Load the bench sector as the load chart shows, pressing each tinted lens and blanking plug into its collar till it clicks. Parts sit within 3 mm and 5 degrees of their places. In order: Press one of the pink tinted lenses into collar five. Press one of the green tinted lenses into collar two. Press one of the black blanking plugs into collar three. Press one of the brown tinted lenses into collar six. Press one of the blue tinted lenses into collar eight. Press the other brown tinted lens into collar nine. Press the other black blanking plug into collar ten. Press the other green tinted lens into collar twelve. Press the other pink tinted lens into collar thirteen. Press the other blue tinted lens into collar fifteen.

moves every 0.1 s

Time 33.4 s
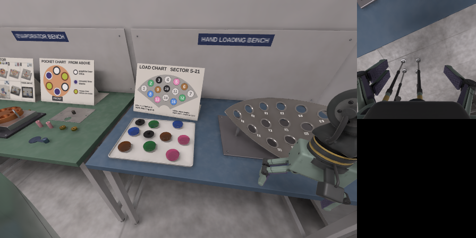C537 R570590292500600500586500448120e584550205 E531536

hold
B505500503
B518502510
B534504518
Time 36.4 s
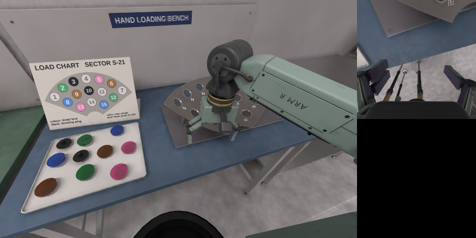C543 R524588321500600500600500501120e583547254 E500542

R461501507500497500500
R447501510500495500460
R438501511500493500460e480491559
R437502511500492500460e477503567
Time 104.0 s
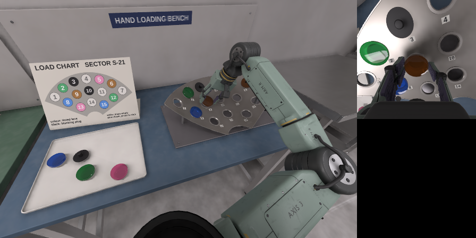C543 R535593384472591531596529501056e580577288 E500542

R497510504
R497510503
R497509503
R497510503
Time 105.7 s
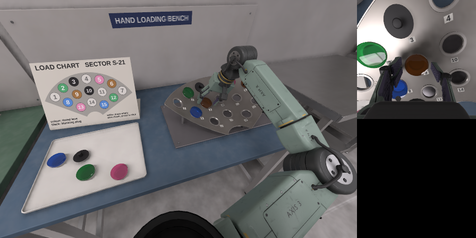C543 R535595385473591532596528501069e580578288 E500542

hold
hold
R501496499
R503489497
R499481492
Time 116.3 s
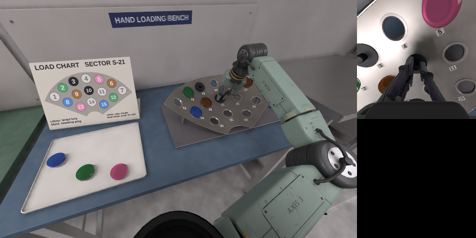C543 R554595396488591540597520484014e579573289 E500542

hold
R499497499
hold
hold
R500497499500500500513
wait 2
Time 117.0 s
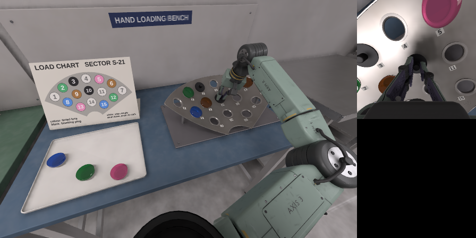C543 R554595396488591540597520484017e579572289 E500542

hold
hold
hold
R500495498
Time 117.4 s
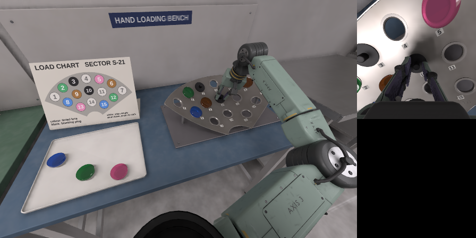C543 R554594395488591539597520484027e579572289 E500542

R501487494
R496478487499499500500
R485470478499498500500
R471469471498497499540
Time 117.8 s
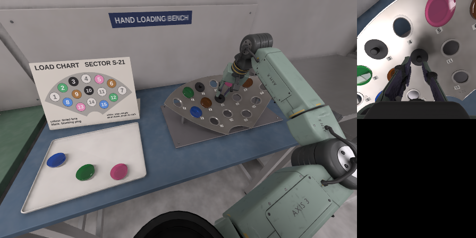C543 R551586390487591539597520485027e580568287 E500542

R459472466497496498540
R450478464496495498540
R448483465496495498540
R446488465495494498534
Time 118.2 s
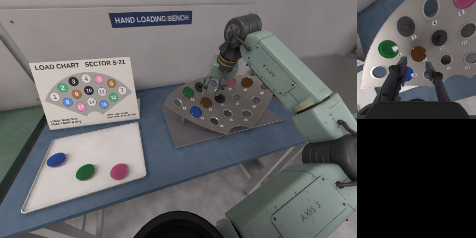C543 R531576375488593534598516490049e579560284 E500542

R445492465495494498500
R443494465495493497500
R443497465494493497500
R444500466494493498500
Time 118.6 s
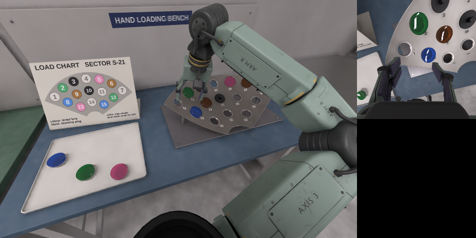C543 R508573360490596527599511498074e575553289 E500542

R444502466494493498500
R444505466494493498500
R442507466494493497500
R444509467495493497500
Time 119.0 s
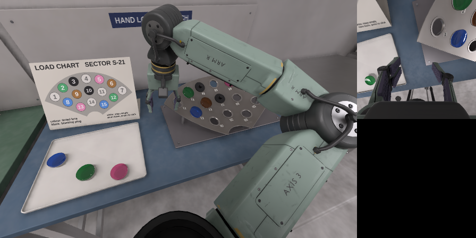C543 R483575345492598518599507508074e565546298 E500542

R445510468495493498500
R444512467495493498500
R445514468495493498500e459498535
R444517468495493498500e453503537
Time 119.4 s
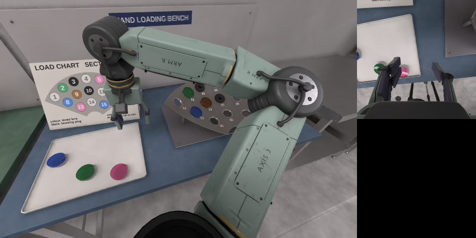C543 R462579333495599512599503516074e549541311 E500542

R446519470495494498500e451502532
R446520469495495498500e446510533
R446522469496495498500e444511530
R448526470497495499500
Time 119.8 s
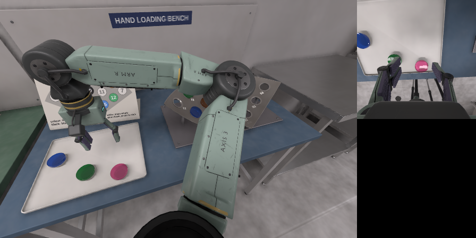C543 R436589318499600504597500525074e526544324 E500542

R452528472497496499500
R460526477498497500500e454519516
R474521486498498500500e469525514
R486515493
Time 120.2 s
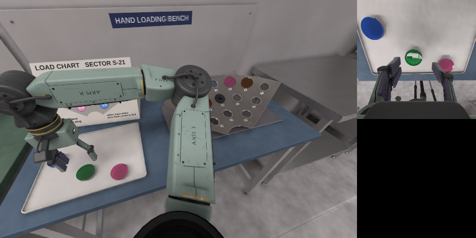C543 R420600308501600500595499530074e506550331 E500542

R495506498
hold
hold
hold
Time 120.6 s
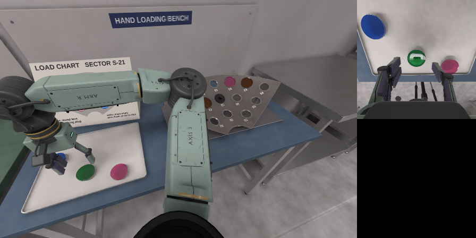C543 R418601307500600500595500530074e505551331 E500542

R500506500
R500512499
R500521500
R500527500
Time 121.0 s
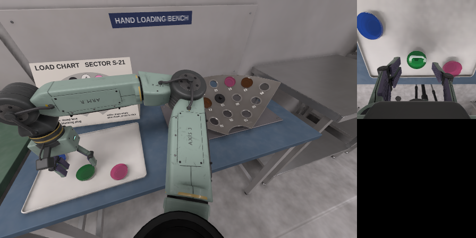C543 R418606307500600500595500530074e505553332 E500542

R500524500500499501500
R500515500
R501507500
hold
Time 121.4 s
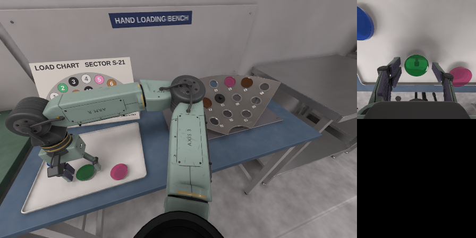C543 R418614307499600500595501531074e505557333 E500542

R500500500
R500500500500500500460
R500500500500500500460
R500500500500500500460
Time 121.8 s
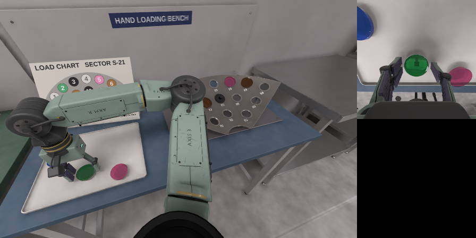C543 R418614307499600500595501531065e505557333 E500542

R500500500500500500460
R500500500500500500460
R500500500500500500490
R500500500500500500490
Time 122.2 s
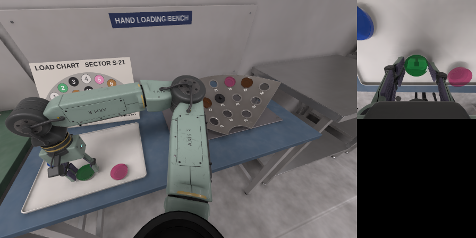C543 R418614307499600500595501531056e505557333 E500542

R500500500500500500490
hold
hold
R500491500
R501481501
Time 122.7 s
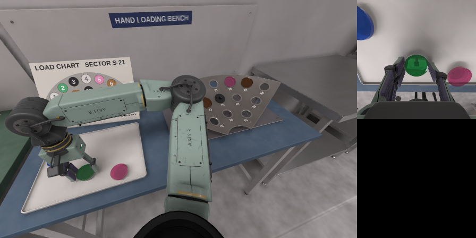C543 R418613307499600500595501531056e506556333 E500542

R508473504501501500500
R518469508501502499500
R532468514502504499500
R544471520502505499500
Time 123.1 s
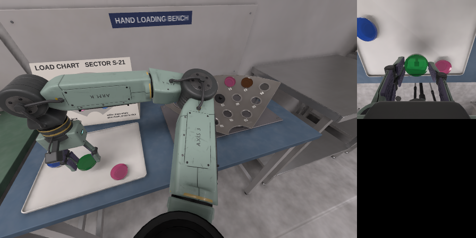C543 R426600311499600502596500527056e514550330 E500542

R551475523503505499500
R554479525503506499500
R555482525503506499500
R556484525504507499500
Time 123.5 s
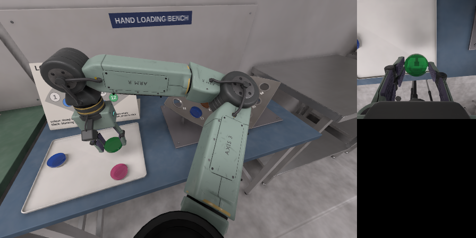C543 R449590321500600506598499519056e537550323 E500542

R557487526504508498500e549499471
R557488526504508498500e548491463
R557489526504508499500e544495462
R558490526505508499500e540501463
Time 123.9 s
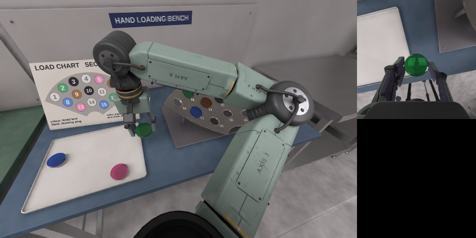C543 R473584332502599512600497508056e557549309 E500542

R558492527505508499500e536495458
R557493526505509499500e531496460
R557494526505509499500e526504467
R557495527505509499500e522501466
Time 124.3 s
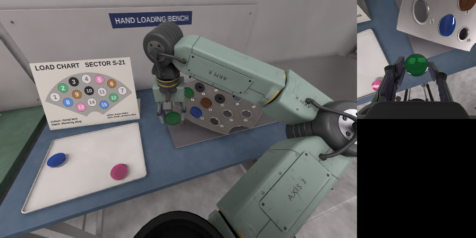C543 R498581343504598519600497495056e571550292 E500542

R557497527505509499500e518494463
R557497526506509498500
R557497526506508499500
R557499526505508499500
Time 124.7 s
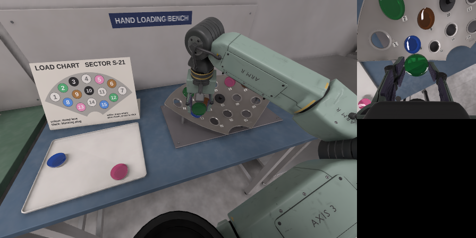C543 R523580355508597525598497482056e578550279 E500542

R557500527505509499500
R556501527505508499500
R557502527505508499500
R558503527505508499500
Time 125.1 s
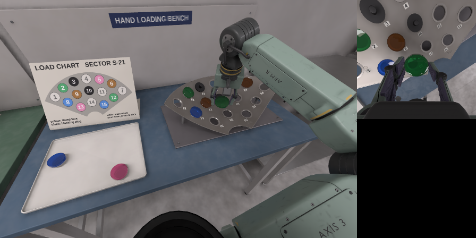C543 R544580364511595529596497472056e582555274 E500542

R558504527505507498500
R556506527505507499500
R555507527504507499500
R555508527504506499500
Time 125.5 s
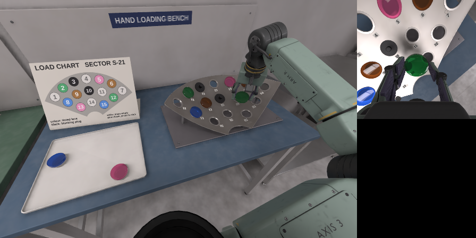C543 R572582377516593534592499460056e583558275 E500542

R554511527504505499500
R549512526503504499500
R536512520502503498500
R521510514502502498500
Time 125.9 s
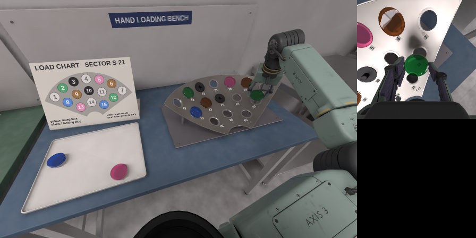C543 R592586387518592535589500455056e581561280 E500542

R509506507
hold
hold
hold
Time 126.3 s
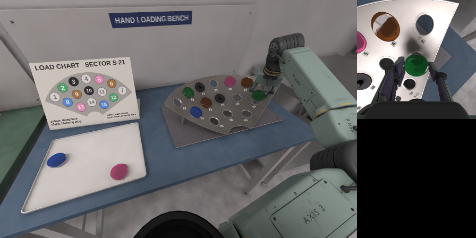C543 R595588389520591537589499454056e581562281 E500542

hold
hold
hold
R499500501
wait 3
R502505501
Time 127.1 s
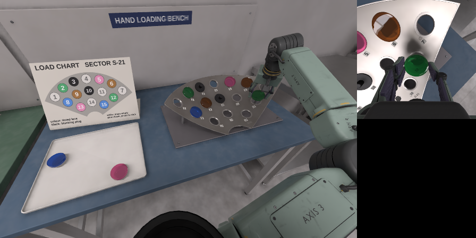C543 R595588389520591537589500454056e581562281 E500542

R503509503
R503512504
R503512505
R503512504
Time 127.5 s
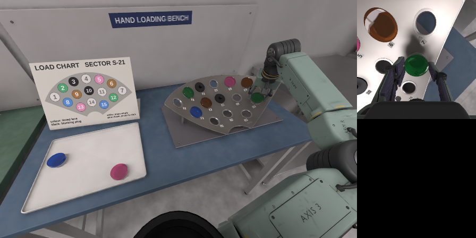C543 R596593391520591536589499454056e581564282 E500542

R502511504
R502510504
R502508504
R502510504
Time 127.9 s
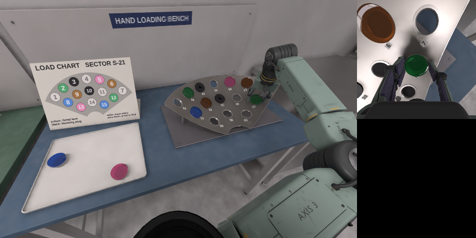C543 R597596392520591537589500454056e581566283 E500542

R503512505
hold
R502511504
R501506502
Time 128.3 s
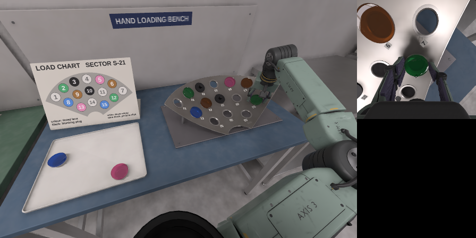C543 R597596392519591537589500454056e582566283 E500542

R500501500
R500499500
R499498499
hold
hold
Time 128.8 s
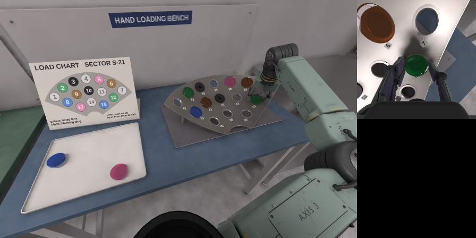C543 R597596391519591537589500454056e581565282 E500542

R499497499500500500513
hold
hold
hold
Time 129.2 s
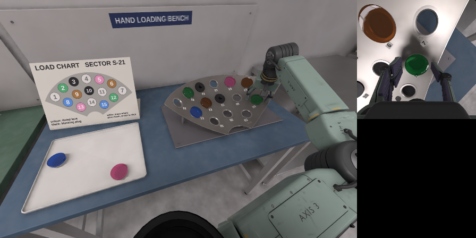C543 R596595391519591537589500454069e581565282 E500542

hold
hold
R499496498
R497488495
R489480488499499500500
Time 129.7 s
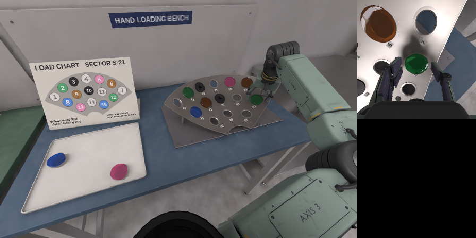C543 R596593390519591537589500454069e581564281 E500542

R475477480498497500500
R461480473497496500505e504491484
R451487469496494501500e505495483
R446493468496493501500e504495484
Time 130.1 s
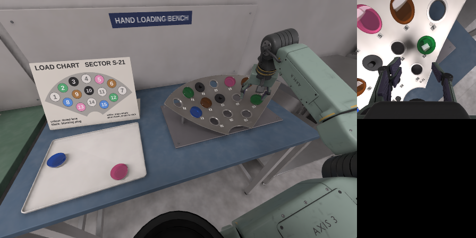C543 R581584380517592535591498459074e583560274 E500542

R444496467495492501500e503495487
R443499467494492501500
R442502468494491502500
R441503468494490502500
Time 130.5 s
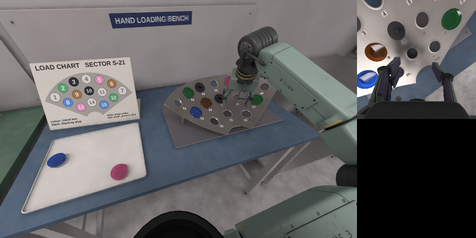C543 R556584366513594531596496471074e584558270 E500542

R442504469493490501500
R441504468493490501500
R441505469493490502500
R442506469493489502500
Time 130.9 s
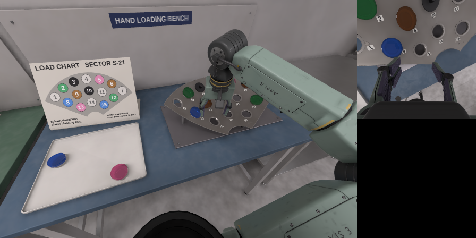C543 R531585352508597524599495485074e583555273 E500542

R440507469493489501500
R441507469493489501500
R440507469493489502500
R442508470494490502500
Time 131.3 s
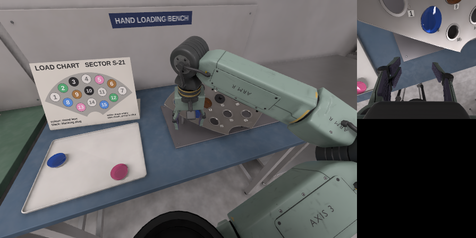C543 R506588339504599516600495502074e578552282 E500542

R441508469494490501500
R441508469494490501500e474486533
R442509470494491502500e470486533
R441510469494491502500
